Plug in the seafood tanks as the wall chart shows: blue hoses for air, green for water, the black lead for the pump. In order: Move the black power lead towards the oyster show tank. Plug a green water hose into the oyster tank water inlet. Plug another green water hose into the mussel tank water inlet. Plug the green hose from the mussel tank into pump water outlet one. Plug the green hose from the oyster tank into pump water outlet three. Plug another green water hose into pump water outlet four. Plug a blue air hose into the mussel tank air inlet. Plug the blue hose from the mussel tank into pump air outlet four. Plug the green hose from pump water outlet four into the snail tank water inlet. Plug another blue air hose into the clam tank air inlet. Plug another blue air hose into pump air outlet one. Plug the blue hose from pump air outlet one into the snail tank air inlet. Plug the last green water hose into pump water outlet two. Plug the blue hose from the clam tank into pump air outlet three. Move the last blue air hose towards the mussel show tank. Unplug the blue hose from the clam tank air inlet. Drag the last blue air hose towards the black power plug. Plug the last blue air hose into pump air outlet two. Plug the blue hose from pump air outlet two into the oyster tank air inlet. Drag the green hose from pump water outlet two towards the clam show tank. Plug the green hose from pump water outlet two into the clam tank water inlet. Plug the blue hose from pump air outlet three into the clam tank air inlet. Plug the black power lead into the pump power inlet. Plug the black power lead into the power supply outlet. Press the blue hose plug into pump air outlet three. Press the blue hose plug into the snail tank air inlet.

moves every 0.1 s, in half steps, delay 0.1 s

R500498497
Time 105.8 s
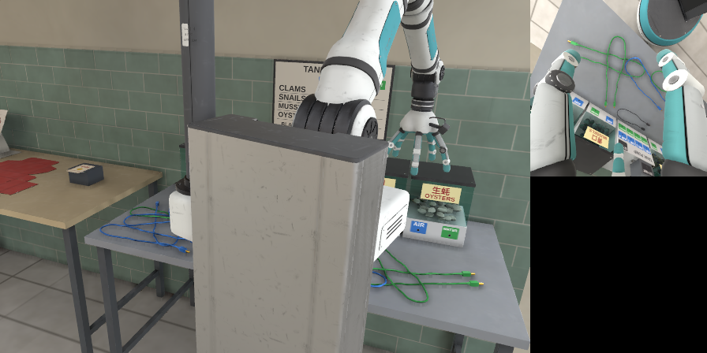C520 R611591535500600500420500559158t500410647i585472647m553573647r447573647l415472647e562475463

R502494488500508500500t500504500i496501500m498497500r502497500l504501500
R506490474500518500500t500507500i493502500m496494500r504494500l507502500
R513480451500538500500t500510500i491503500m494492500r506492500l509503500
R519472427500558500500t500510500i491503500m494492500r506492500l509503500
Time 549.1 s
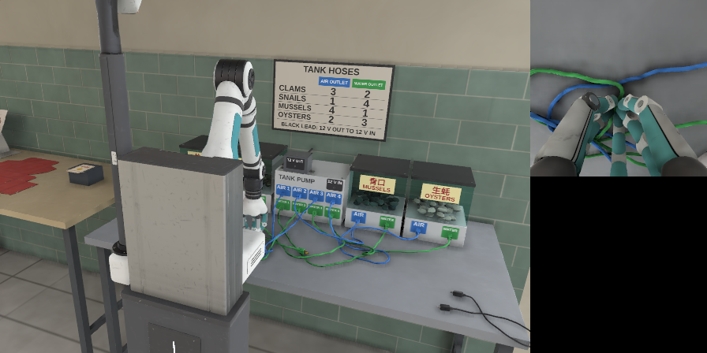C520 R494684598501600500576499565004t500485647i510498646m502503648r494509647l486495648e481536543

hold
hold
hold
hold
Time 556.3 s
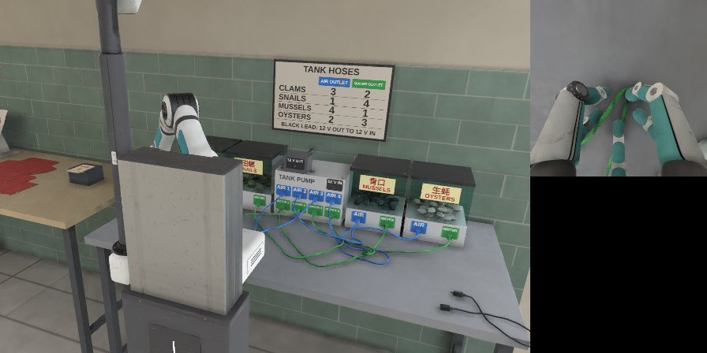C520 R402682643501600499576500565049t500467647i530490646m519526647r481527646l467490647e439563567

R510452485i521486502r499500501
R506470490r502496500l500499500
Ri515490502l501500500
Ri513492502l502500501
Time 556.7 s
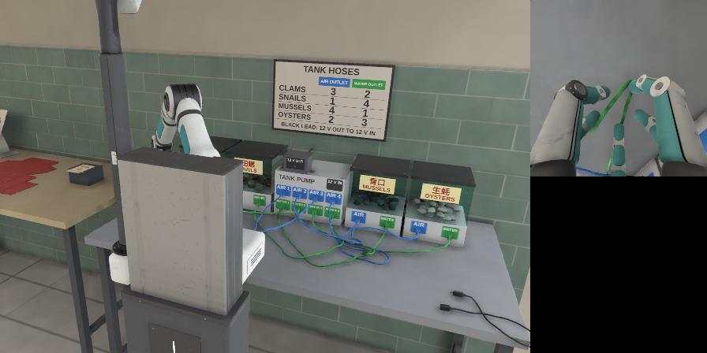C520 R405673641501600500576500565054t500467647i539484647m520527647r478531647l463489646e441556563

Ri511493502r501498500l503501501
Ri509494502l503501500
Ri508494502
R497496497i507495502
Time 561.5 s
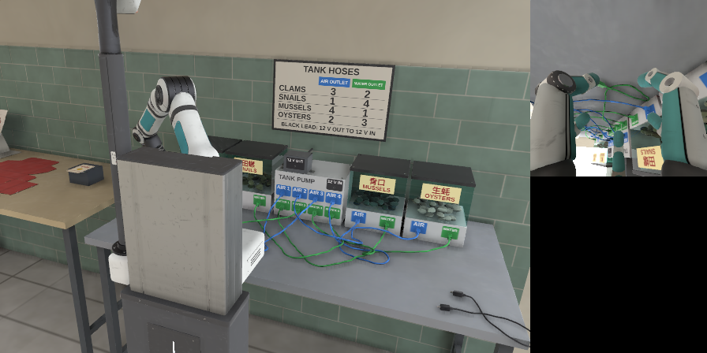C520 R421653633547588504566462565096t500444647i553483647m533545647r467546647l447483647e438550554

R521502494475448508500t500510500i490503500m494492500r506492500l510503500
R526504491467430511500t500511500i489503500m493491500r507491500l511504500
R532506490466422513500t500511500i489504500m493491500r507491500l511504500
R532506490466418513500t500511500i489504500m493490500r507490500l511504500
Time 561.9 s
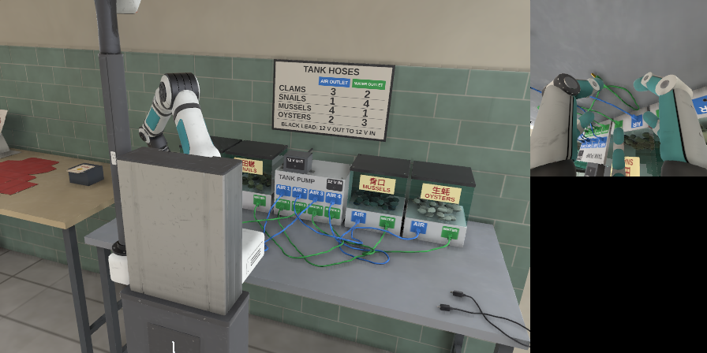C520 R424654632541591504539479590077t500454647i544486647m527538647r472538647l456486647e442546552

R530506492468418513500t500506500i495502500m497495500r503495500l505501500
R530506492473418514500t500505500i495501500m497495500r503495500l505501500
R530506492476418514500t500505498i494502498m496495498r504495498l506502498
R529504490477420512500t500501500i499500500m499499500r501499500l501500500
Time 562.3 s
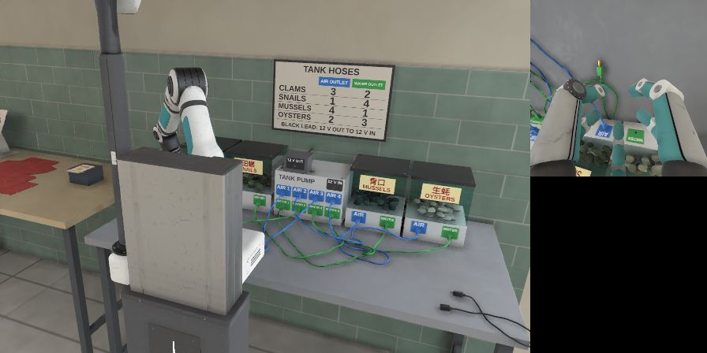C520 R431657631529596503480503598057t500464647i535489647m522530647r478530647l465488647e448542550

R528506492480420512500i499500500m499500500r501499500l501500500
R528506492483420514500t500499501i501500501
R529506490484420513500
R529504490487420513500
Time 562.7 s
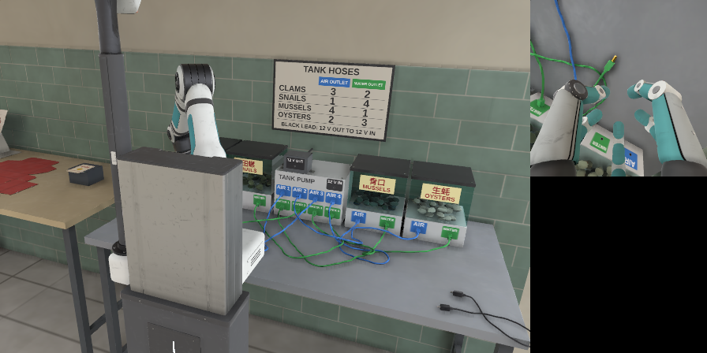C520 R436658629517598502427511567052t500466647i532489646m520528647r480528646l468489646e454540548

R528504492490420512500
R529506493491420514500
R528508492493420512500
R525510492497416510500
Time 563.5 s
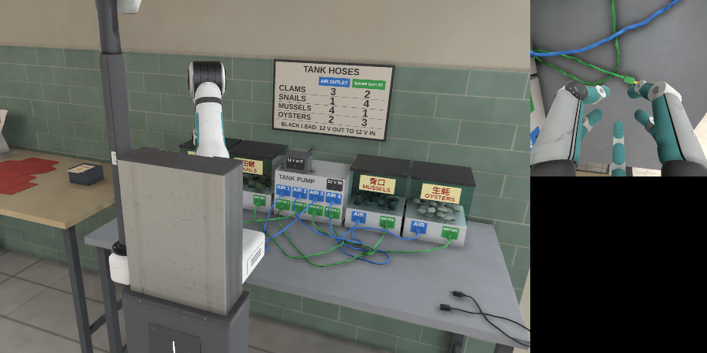C520 R447664627501600500414501449052t500466647i533490647m520528647r480527646l468489646e462538548

R518534497501410498500
R518536497500428500500
R518534497500450500500
R515530497500474500500
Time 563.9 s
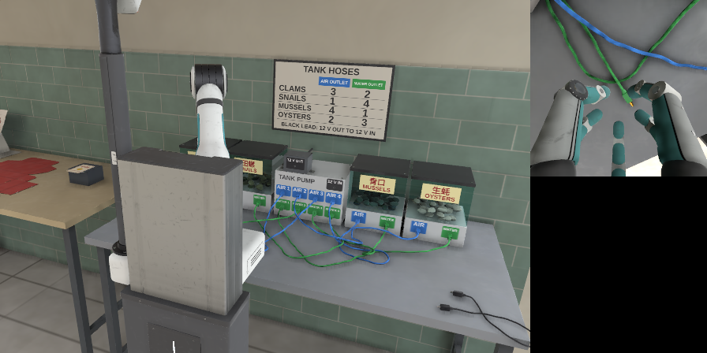C520 R451671627500600500463500407052t500466647i533490647m520528647r480527646l468489646e462541551

R511518499
R505508497
R501500498
hold
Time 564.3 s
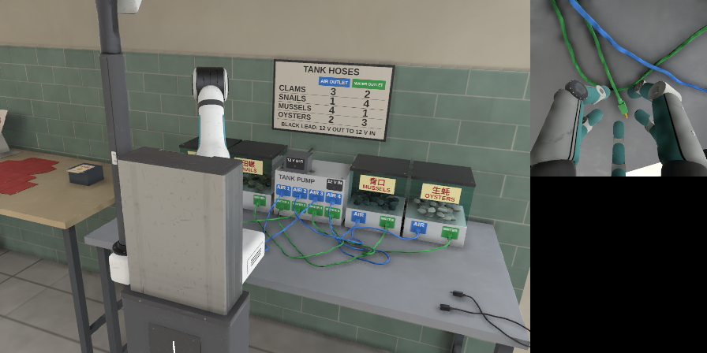C520 R453676627500600500474500403052t500466647i533490647m520528647r480527646l468489646e463543554

hold
R495506491500498500500t500503500i497501500m499498500r501498500l502501500
R486514483t500503499i497501499m499497499r501498499l502501499
R478524476500496500500t500509496i487504495m493489495r507490495l512504495
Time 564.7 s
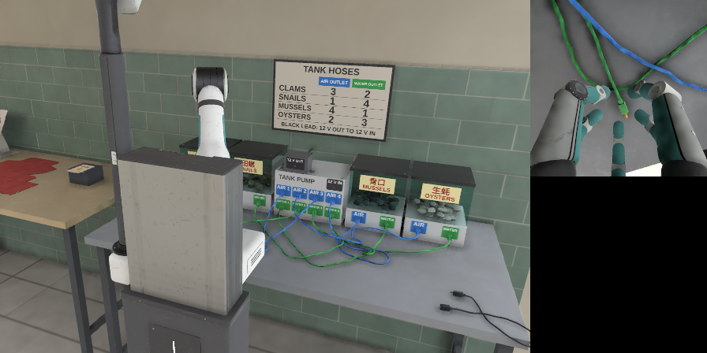C520 R452677627500600500475500403051t500467647i532490647m519528647r480527646l468489646e463543554

R475532474500494500500t500501500i498500500m499498500r501499500l502501500
R481534479t500504499i494502498m497495499r503496499l505502499
R490532487502498501500t500510496i486504493m492489494r508489494l513504494
R498524493t500500501i500500501m500500501r500500501l499500501
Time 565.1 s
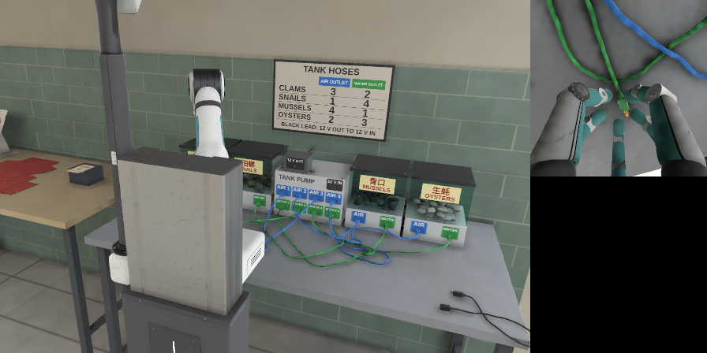C520 R447683622501600500478500403040t500472646i525492645m516522645r484522645l474491645e460544556

R500512497t500493502i510497503m505507503r495507503l492497503
R502504501t500488504i516495506m508512505r492512505l488496505
R502500504i509497502m505507502r495507502
R506500508m503505501
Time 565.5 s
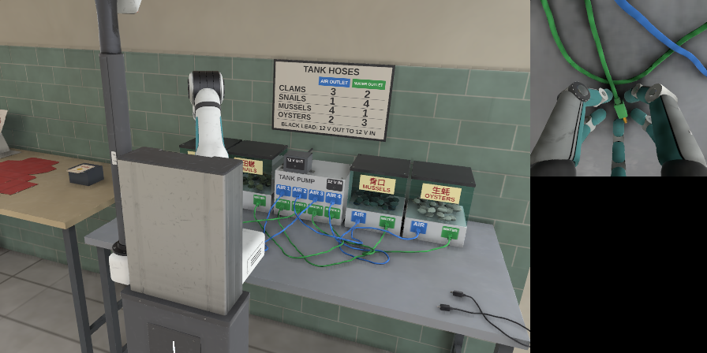C520 R447687622500600501478501402043t500470646i528491646m517523646r483524646l472491646e459546558

R511502512m502503501r498502501
R513502513t500498500l498500500
R510502513
R508502509l499500500
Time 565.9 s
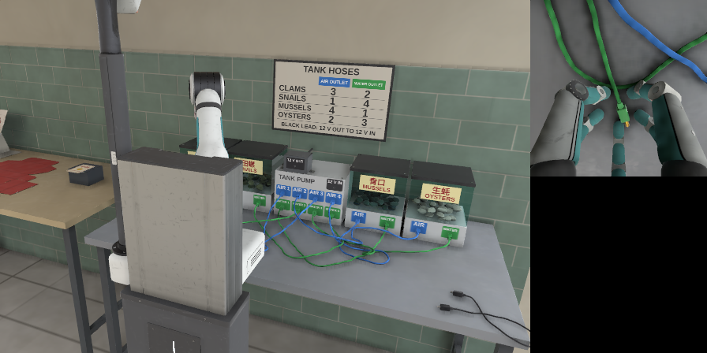C520 R448687624500600500478500402051t500467647i532490646m519528647r480528647l469490647e460547559

Rm502500500
Ri499500500r500499500
R501502498501500498500t500501500r501499500
Ri498500500m500499500r501498500l502500500
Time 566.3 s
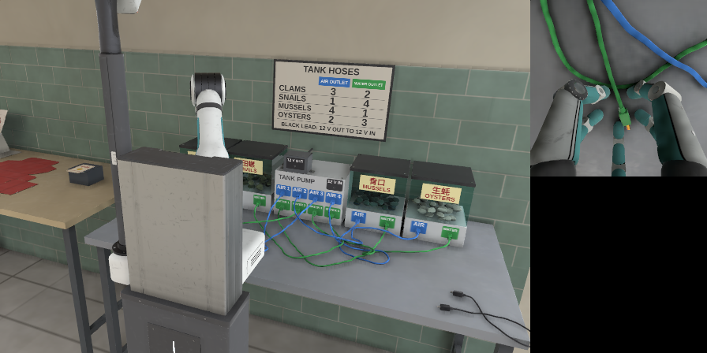C520 R449687626500600500478500402053t500466647i532490646m520528647r480528647l468490647e461547560

Rt500506498i492503497m495493497r506492497l509503497
Rt500501500i501500500m499499500r501498500l500499500
Ri502499501l498499501
Rt500497501
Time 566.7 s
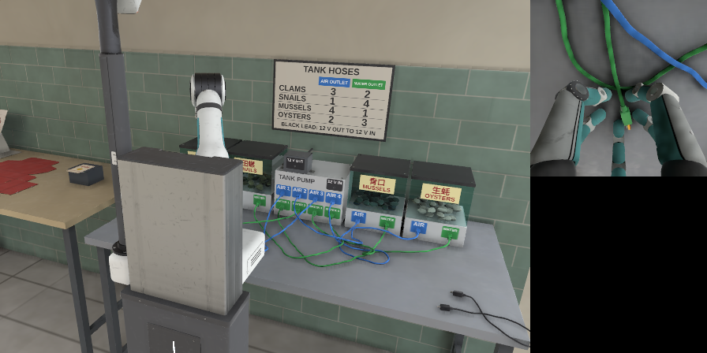C520 R449687626500600500478500402044t500470646i528491645m518524645r483524645l472491645e460547560

R498500499500506500500t500497501r498503501l497499501
R496500499500508500500t500501501i499500501m499500501r500499501l501500501
Rt500506500i495502500m497496500r503496500l505502500
R500502497500502500500t500510500i491503500m495493500r505493500l508503500
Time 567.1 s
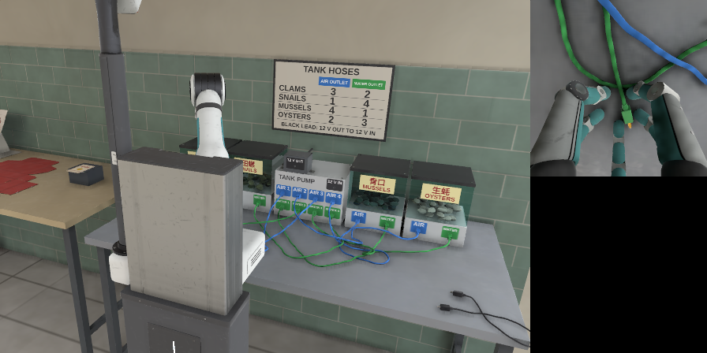C520 R449687626500600500475500403047t500468647i530490647m519526647r482525647l471490647e460547560

Rt500511500i489504500m493491500r506491500l510504500
Rt500511500i489504500m493491500r507491500l511504500
R501502498t500511500i489504500m500501500r507490500l511504500
Rt500504498i494502497m495495497r505495497l505502497
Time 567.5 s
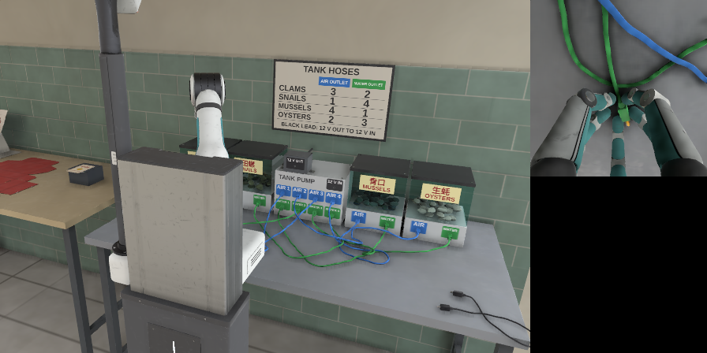C520 R448687626500600500474500403026t500482647i519494647m514517647r486517647l482494647e460547560

Rt500511494i485505491m488486491r511487491l514504491
Rt500516490i477506485m482477485r515482485l520506486
Rt500516491i477506486
Rt500512493i480504488m484483488r515488489l513505492
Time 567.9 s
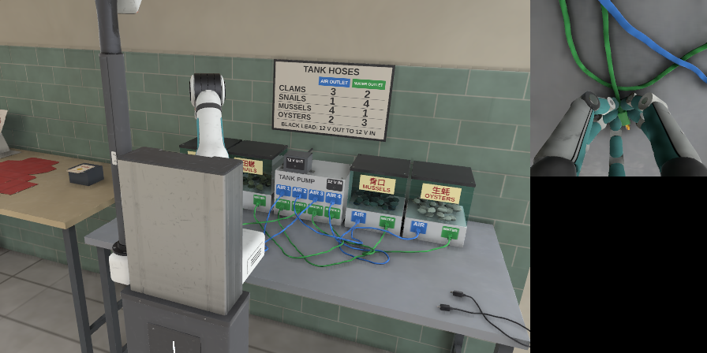C520 R448687626500600500474500403012t500488644i513499644m512512645r488507644l493496641e460548560

Rt500510494i483502490m486486490r513491491l510505494
Rt500508496i485502492m488488492r512493493l508504496
Ri486501493m488489492r512493494l507504496
Rt500509495i485502491m488488491r513492492l508504495
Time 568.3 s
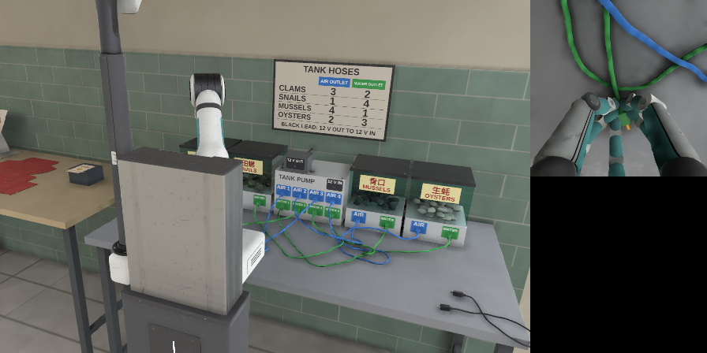C520 R448687626500600500474500403012t500488645i513499645m512511646r488507644l493496642e460548560

R501498496t500512493i481503488m485485488r515489489l512505492
R501490496t500513492i480504487m484484487r516488488l513506491
R501480498500504500500t500510494i484502490m486487490r513491491l509505494
R499468504500518500500t500508495i486501492m488489491r512493493l507504495
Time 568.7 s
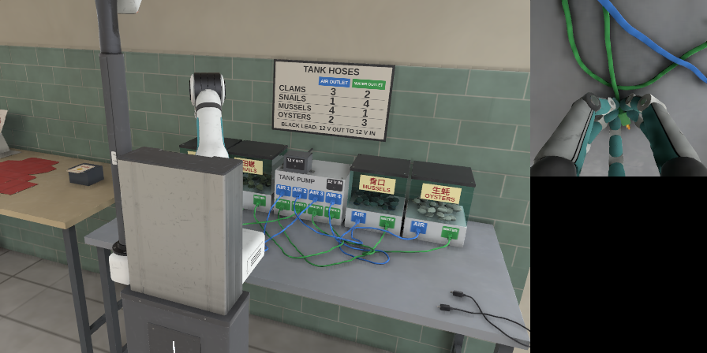C520 R448686626500600500474500404012t500488645i513499645m512511646r488507644l493496642e460547559

R497464510502534501500
R493470518502556501500
R492478522500576500500l508504495
R491482526500586500500t500510494i483503490m486486489r514491491l510505494
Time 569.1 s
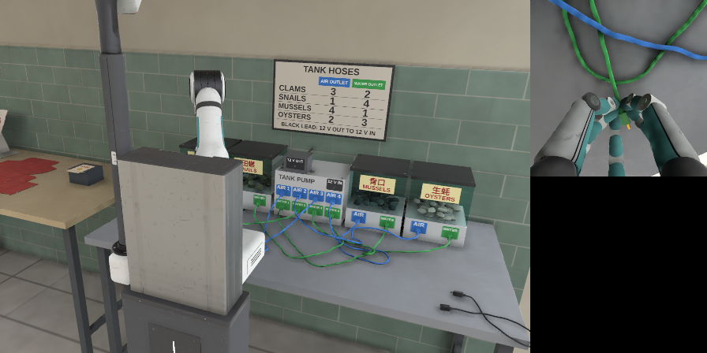C520 R447680629500600501444501417012t500488645i513499645m512512646r488507645l493496642e460545557

R490486528502588501500t500512493i481503488m485484487r515489489l512505492
R490490528503590500500t500513492i480504487m484483486r516488488l513506491
R488494529506590500500
R488496529508590499500
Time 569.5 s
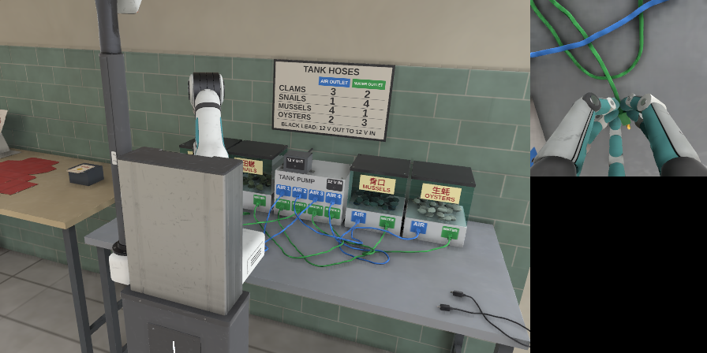C520 R445677636501600502404501471012t500489645i513499645m512511646r488507644l493497642e459547559

R487500528510590501500
R487502528510590503500
R488502529510590503500
R490502531512590505500
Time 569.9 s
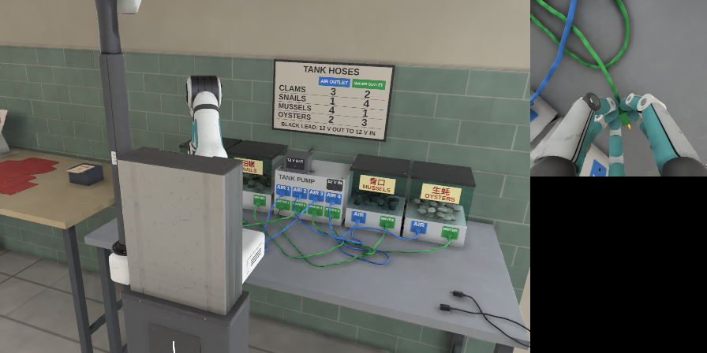C520 R442678643503600507407500538012t500489645i513499645m512511646r488507644l493497642e457549561

R488500529512588507500
R488500529514588509500
R490502528514588509500
R494504529512586510500
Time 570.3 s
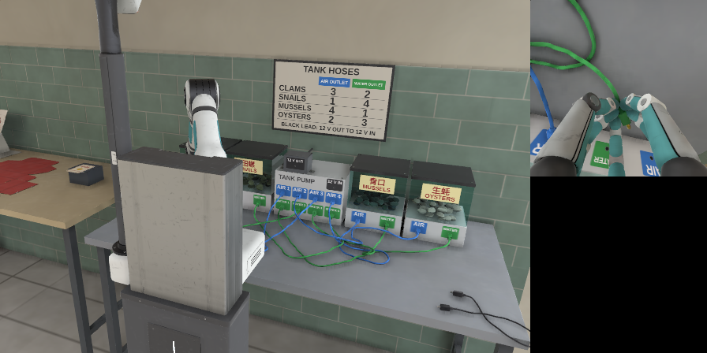C520 R440679650505599514451491587012t500489645i513499645m513511646r488507644l493497642e455552564

R500506531512578510500
R510508535512560507500
R513510534512538505500
R512508526509518502500t500509494i484503490m486487489r513491491l509504494
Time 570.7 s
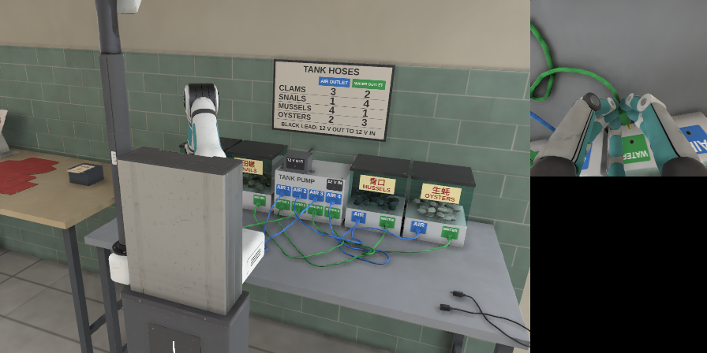C520 R440681658508598519501481598012t500489645i513499645m513511646r488507644l493497642e454556567

R507504516t500508496i486502492m487489491r512493493l507504496
hold
R501498498500500500500
Rm487488491l508504495
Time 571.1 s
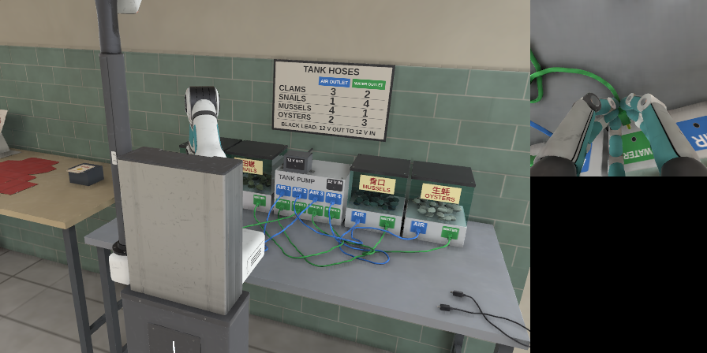C520 R441682661508597521505479598012t500489645i513498645m513511646r488507645l493497643e455558569

R501498498t500509495
R503496505502502501500
R508490522504508501500
R513488534506510500500i485502491
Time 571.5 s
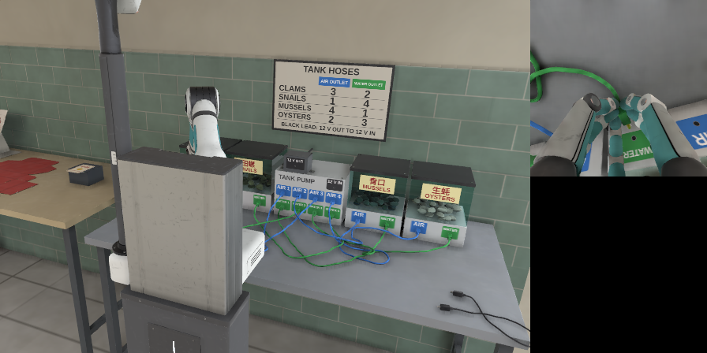C520 R442682662508597521506478597012t500489645i513498646m513512647r488507645l493497643e455559569

R512494529506506500500
R510500519503502500500
R507500514
R505498509
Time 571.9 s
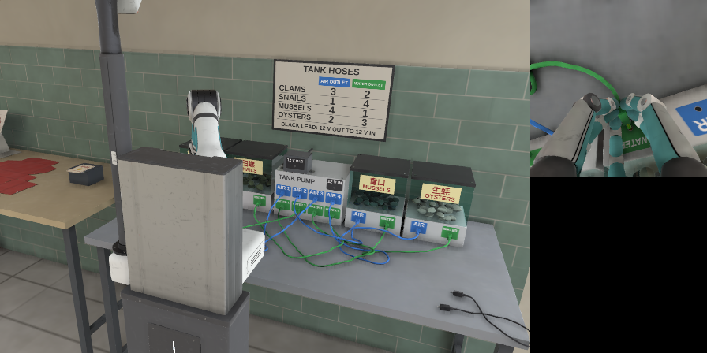C520 R444681669509597524511475596012t500489645i513499646m513512647r488507645l493497643e456561572

R503492503503500500500
R502484501507500498500
R502480501512500495500t500510494i483503490m485487489r513491491l509504494
R502480501515500494500t500512493i481503488m484485487r514489489l511505492
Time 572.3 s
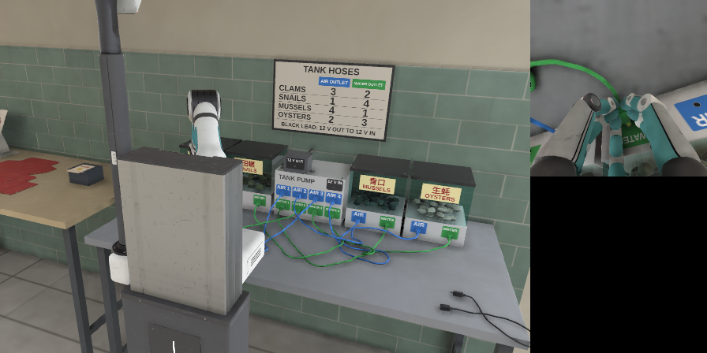C520 R444680670510596526510473596012t500489645i513498646m513511647r488507645l493497643e456561572

R502482504515500494500t500513492i479504487m483483486r516487488l513506491
R503488505514500496500i479504486m482483485l513505490
hold
Rr515487487
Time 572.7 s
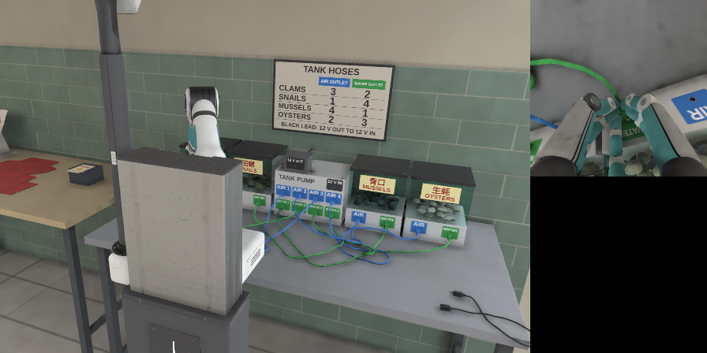C520 R445678670514593534509465593011t500489645i513498646m513511647r489507645l494497642e455558569

hold
hold
R502488504513500497500
R502486504521500494500
R503486505518500494500r515488488
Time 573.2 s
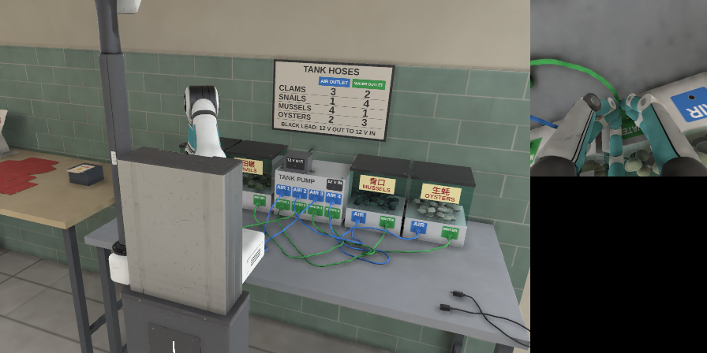C520 R445678671515591539508460591011t500489645i513499646m513511647r489506644l495496642e454558569

R505490509511500496500l512506491
R507490516507500498500
R509490521
R511490525
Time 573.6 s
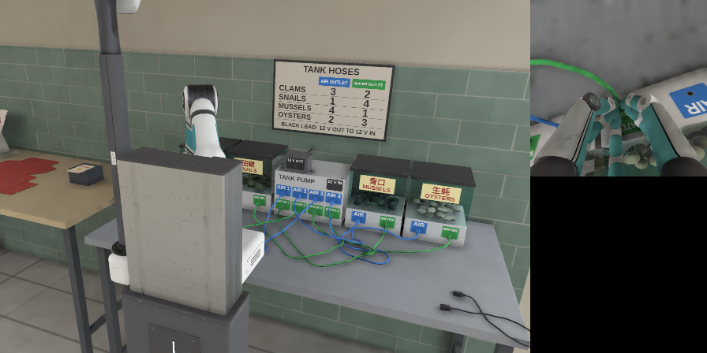C520 R445678671517589543507455589011t500488645i513498646m513510646r489506644l495496642e454557568

R511492525
hold
hold
hold
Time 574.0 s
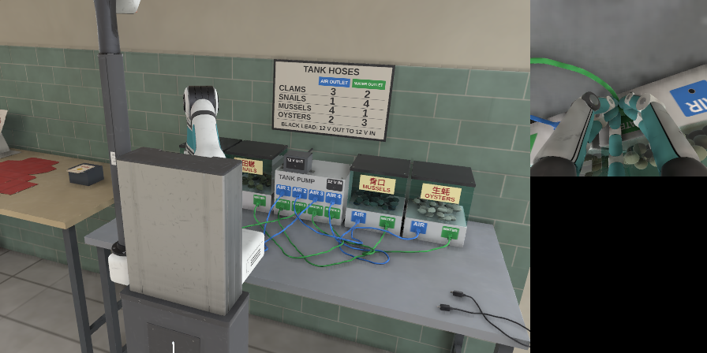C520 R446677673517589543507455589011t500486646i513496646m513508646r490505644l495494642e454558569

R503492505t500513492i482505488m487488488r511491491l509507493
R501494498t500500496i496501495m495499495r502503497l495502499
R500494494t500486500i513495500m505513500r492516502l479497504
R499494492t500480501i519493501m509518501r489520503l474495505
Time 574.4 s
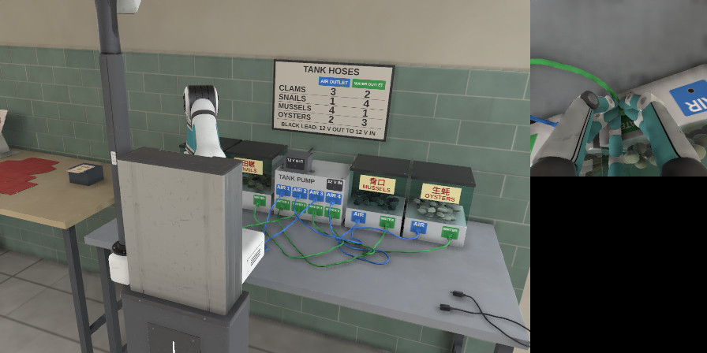C520 R446677673517588544507454589014t500485645i514496645m513509645r488507643l493495641e454557568

R496494486t500480502i519493502m509519502r490519504
R496490483t500486501i511496501m505511501r491519504
R496484483496500502500i504499501m501504501r493518503
R496476483489500504500r495516502
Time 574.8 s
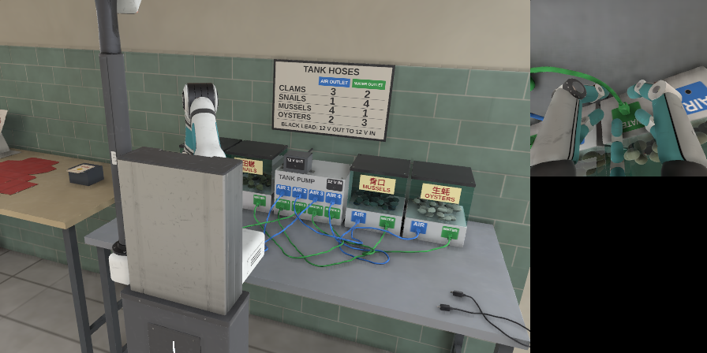C520 R445676670517588544507454588052t500463646i533489646m521528646r481523646l469490647e454556567

R491466482481500507500i499500500r497511501
R489458483477500509500t500501501r499505501
R487460484478500508500t500504500r501497500
R491468489484500507500t500505500r503493500
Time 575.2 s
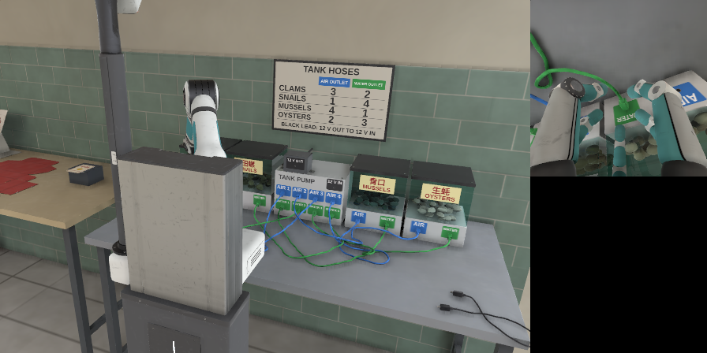C520 R442669667513594532510467594061t500462647i533489647m521528647r477536647l468490647e455553564

R495482493491500505500r503493499
hold
hold
hold
R502494486t500504500i497501500m497497500r502497500l504501500
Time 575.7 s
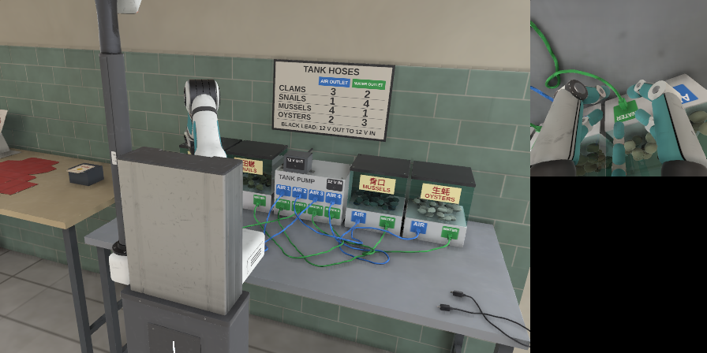C520 R441666665510596526510473596053t500466647i532489647m521528647r480528647l468490647e455553564

R502490470497498500500t500505500i495502500m496496500r502496500l505502500
R502484447494494500500t500505500m496495500r502496500l505502500
R505482429493488499500t500505500i495502500m497495500r503496500l505502500
R512478414488478498500t500504500i495502500m497496500r503496500l504501500
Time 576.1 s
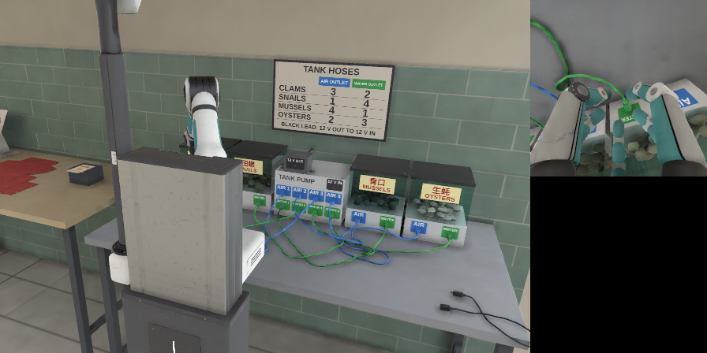C520 R441665659509597524508475596044t500471647i529491647m517524647r482525647l472491647e456549560

R520480402483470499500t500503500r503496500
R532484396481462497500t500505498i494502497m496494497r503495497l507502497
R543490395480456499500t500501500i499500500m500499500r501498500l501500500
R556496393479452500500
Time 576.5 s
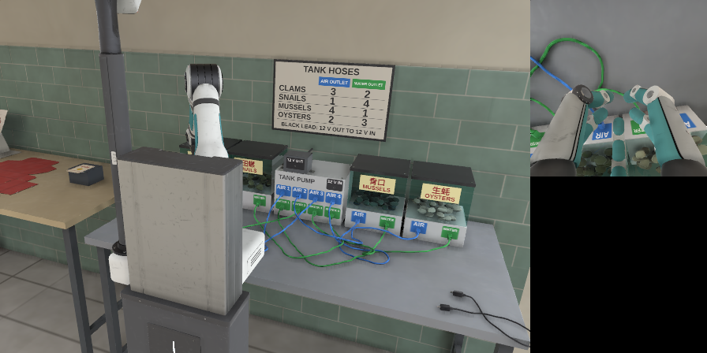C520 R445661639506598516487485598033t500476646i523493646m514520647r485520646l477493646e460539548

R564500392480450502500m501502501
R567500389480450502500
R567500389481450505500
R567502392481450507500
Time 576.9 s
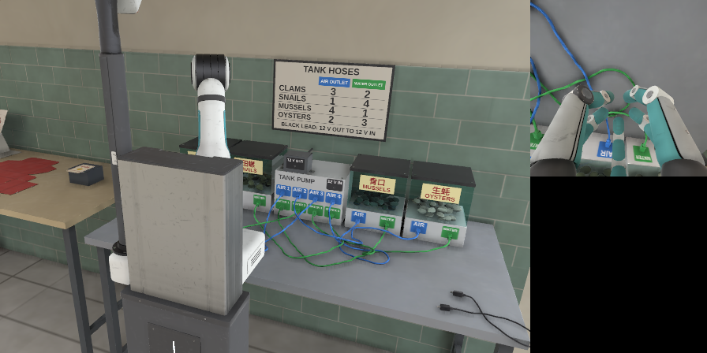C520 R458661615502600504452498588033t500475647i524492647m514520647r485520647l477493647e466532536

R567502392481450507500
R563504396482452509500
R560508404485456508500
R556514414485460508500
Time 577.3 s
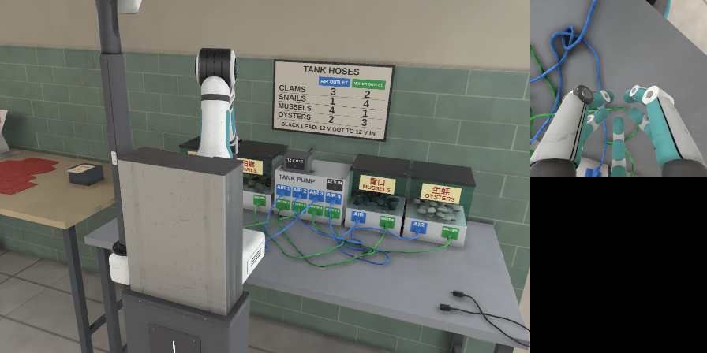C520 R471662592496599491423503564033t500475647i524492647m514520647r485520647l477493647e471528525

R553518422488464508500
R547518432491472508500
R540516442493480505500
R530512458496488502500
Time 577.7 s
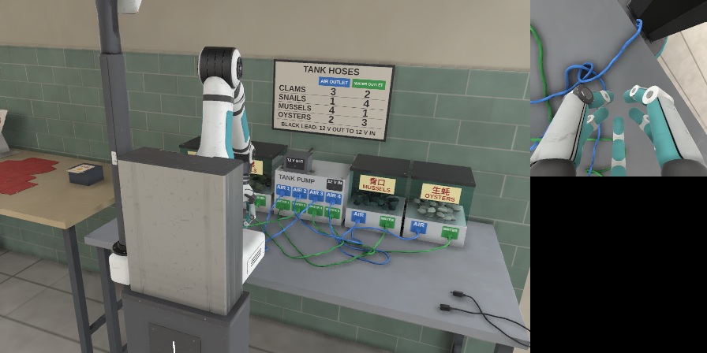C520 R481665576494598482410502543033t500475647i524492647m514520647r485520647l477493647e474527521

R519506471497494500500
R509502486
R504500495
hold
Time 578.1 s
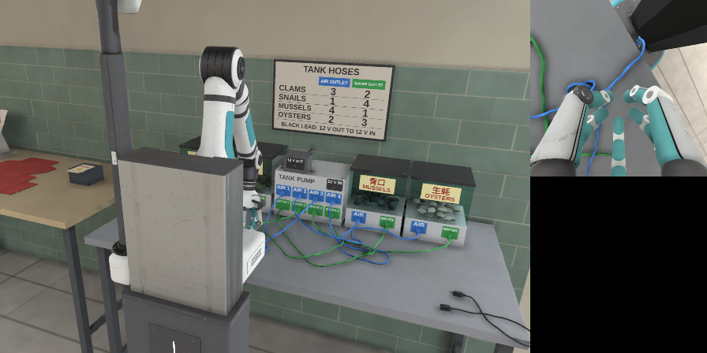C520 R486668568493597479407501536033t500475647i524492647m514520647r485520647l477493647e475527519

hold
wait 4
R506516492502496501500
R512534486503490503500
R517550480506486502500
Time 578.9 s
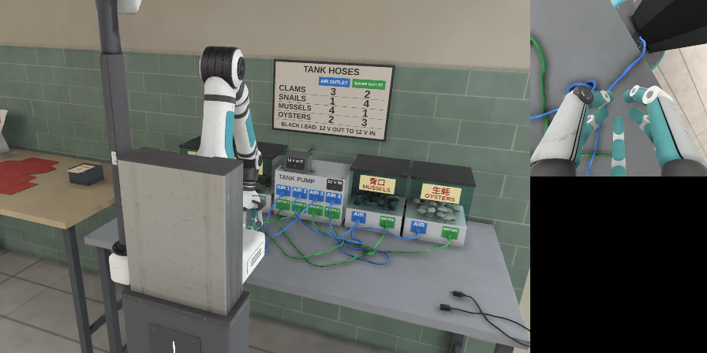C520 R487669567493598479406501535033t500475647i524492647m514520647r485520647l477493647e475527520

R518558479506484502500
R513554482504488501500
R505544488503494500500
R501532493
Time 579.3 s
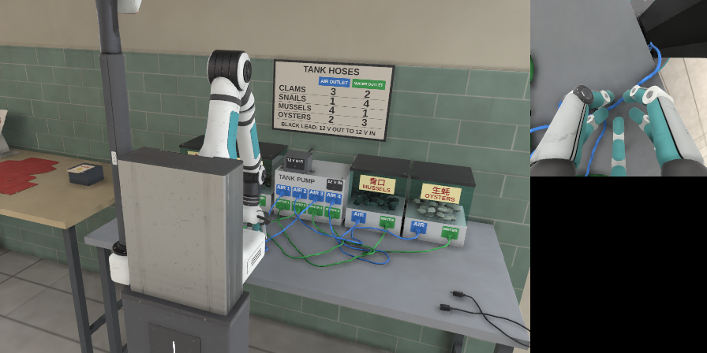C520 R490679564493598481403498526033t500475647i524492647m514520647r485520647l477492647e479530529

R500522494
hold
hold
R501500498
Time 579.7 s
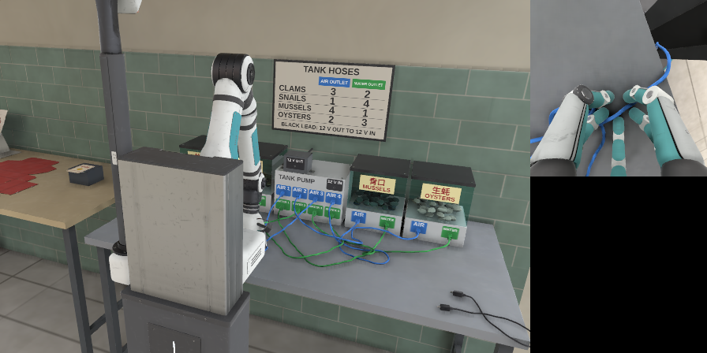C520 R490686563494598482403499524033t500475647i524492647m514520647r485520647l477493646e481532534

Rt500502500i498501500m499498500r501499500l501500500
Rt500505500i495502500m497496500r503496500l504501500
Rt500505500m497496500
Rt500505500i495502500m497495500r503496500l504501500
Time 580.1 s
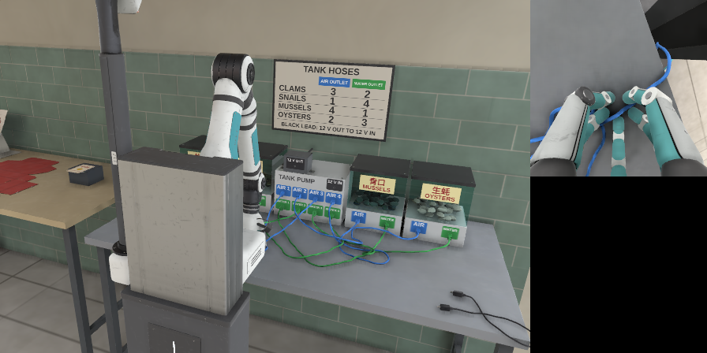C520 R490686563494598482403499524028t500479647i521493647m513518647r487518647l479493646e481532534

Rt500505500i495502500m497495500r503496500l504501500
Rt500504500i495501500m497496500r503496500l505502500
Rt500502499i496501498m498497498r502497498l503501499
Rt500509496i487504493m492489493r508490494l512504494
